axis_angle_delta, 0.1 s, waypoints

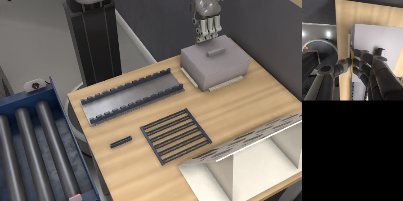R 425 308 957, 14 -1 -99, 99 -3 14, 0, tips 0 -13 175, 30 8 177, 0 8 178, -30 9 178. Base. Camera 1222 -352 1714, -58 30 -75, 47 88 -1

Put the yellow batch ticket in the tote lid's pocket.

position: 0.0 0.0 0.0; gripper: 0.9; thumb: 0.0 -0.8 0.0; index: 0.0 0.8 0.0; middle: 0.0 0.7 0.0; ring: 0.0 0.7 0.0
base: 0.1 0.0 0.0
